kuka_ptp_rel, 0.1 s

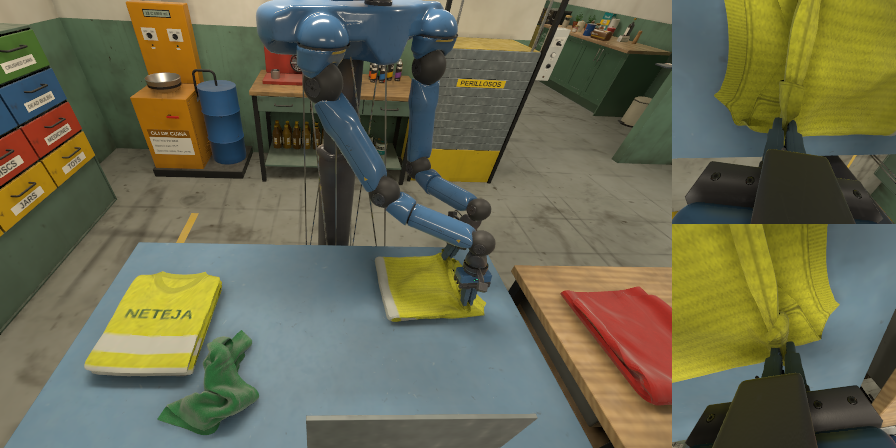R joints -26 33 52 -7 -77 -121, 611 13 859, 18 -4 -98, 52 85 6, 9. L joints -8 5 94 12 -103 -22, 439 119 856, -10 -20 -98, -52 -83 22, 7. Torso joints 756. Base. Camera 859 -720 1690, -61 46 -65, 57 82 5

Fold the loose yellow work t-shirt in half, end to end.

R: PTP_REL {A1 -0.32, A2 1.47, A3 -3.59, A4 -0.13, A5 2.07, A6 0.59}
L: PTP_REL {A1 1.34, A2 0.92, A3 -2.26, A4 0.89, A5 0.12, A6 -1.35}
L: GRIP(4.1)
